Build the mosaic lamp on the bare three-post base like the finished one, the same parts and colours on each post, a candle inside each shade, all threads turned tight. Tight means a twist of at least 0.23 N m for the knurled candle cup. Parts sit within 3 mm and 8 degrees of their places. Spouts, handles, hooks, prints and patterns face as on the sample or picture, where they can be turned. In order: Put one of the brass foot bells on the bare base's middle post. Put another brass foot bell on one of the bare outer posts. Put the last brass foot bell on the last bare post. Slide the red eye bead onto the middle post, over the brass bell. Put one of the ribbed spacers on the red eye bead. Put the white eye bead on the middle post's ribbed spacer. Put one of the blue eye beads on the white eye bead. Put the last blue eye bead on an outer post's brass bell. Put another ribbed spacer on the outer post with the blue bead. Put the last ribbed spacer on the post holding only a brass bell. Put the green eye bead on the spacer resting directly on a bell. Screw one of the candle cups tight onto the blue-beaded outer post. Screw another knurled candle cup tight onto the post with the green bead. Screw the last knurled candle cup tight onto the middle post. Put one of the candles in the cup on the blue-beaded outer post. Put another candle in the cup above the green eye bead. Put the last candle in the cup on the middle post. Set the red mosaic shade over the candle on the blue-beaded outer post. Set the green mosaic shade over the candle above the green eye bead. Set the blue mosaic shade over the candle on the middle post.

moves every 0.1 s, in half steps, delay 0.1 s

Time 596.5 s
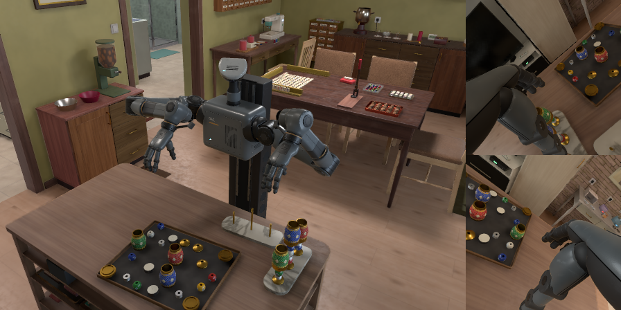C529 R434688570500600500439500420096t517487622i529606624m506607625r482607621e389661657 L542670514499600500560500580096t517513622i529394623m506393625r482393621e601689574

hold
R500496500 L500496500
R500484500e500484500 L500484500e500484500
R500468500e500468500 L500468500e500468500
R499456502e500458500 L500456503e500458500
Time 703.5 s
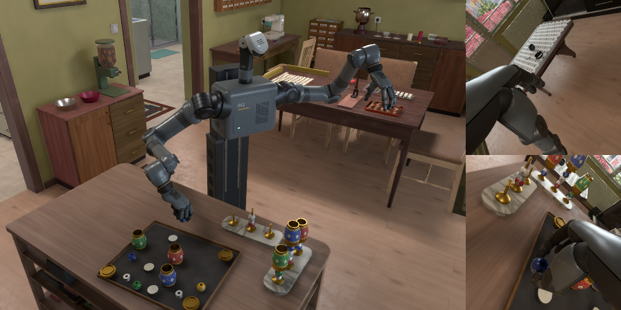C529 R457732536500600499588500452011t516527623i525565624m506544565r487541558e413692631 L665642632500600499452500588096t517513622i529394623m506393625r482393621e635662710

R597464491500476500500t502507499i499492499
R598464494500474500500t502508499i499491498m500501499r500501499
R598466497498474499500t502509498i499491497
R597468501500476497500t502511497i499490496
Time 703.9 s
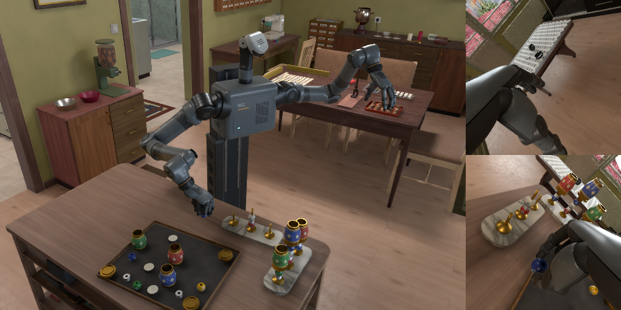C529 R479724534499600499595501469011t517527624i525565625m506544564r487542558e414692615 L665642632500600499452500588096t517513622i529394623m506393625r482393621e635662710

R600468507501476498500t502512497i499489496r500500499
R601466510500476500500t503513496i499488496
R598468513500476500500i499487496
R595472516500476497500t503513497
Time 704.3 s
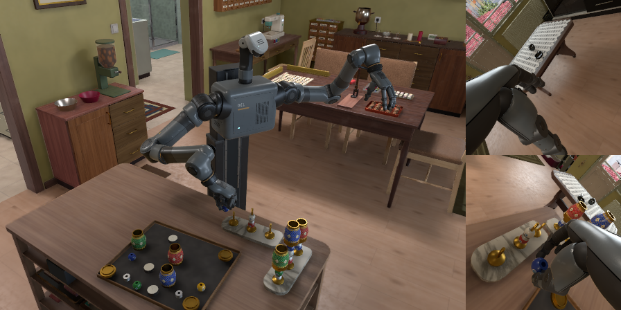C529 R501717535499600499599501488011t516528623i525564624m506545564r486543556e419691599 L665642632500600499452500588096t517513622i529394623m506393625r482393621e635662710

R589476518500478497500
R577480519500480500500
R554490516500488500500
R534500509t503509498i499491498
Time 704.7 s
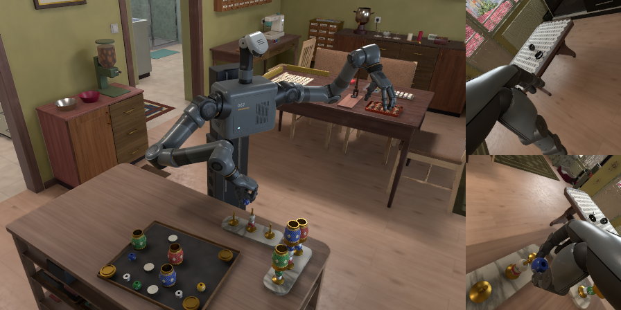C529 R520711539498600499600502505011t516528623i525564624m506545564r486543556e428690584 L665642632500600499452500588096t517513622i529394623m506393625r482393621e635662710

R516502505500500497500t503507498i499493498
Rt503505499i500495499
Rr500500501
R500500500m500499501
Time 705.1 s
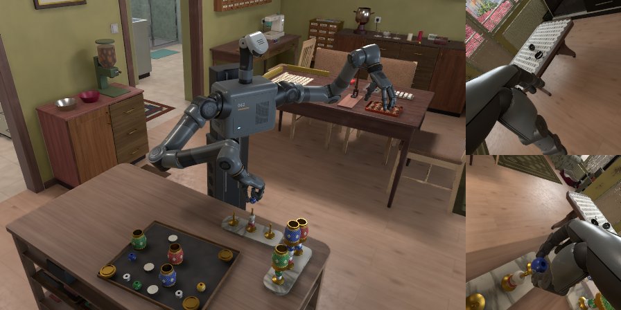C529 R525711540499600499600501506012t517527623i525565625m506545564r486543556e431690582 L665642632500600499452500588096t517513622i529394623m506393625r482393621e635662710

Rt501506499
R500504500500502500500
R498508499500504500500
R497512500501504498500
